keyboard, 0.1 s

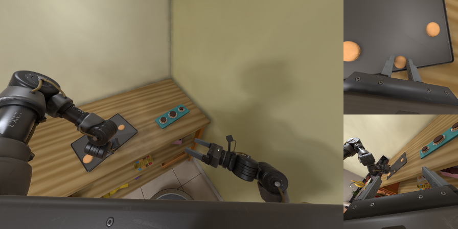R 97 492 224, -85 17 50, 50 57 65, 110. L -343 624 278, -24 88 42, 87 0 49, 33. Base. Camera 648, 0 77 64, 100 0 0

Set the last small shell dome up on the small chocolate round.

L> d7 r15 w4 e1 x1
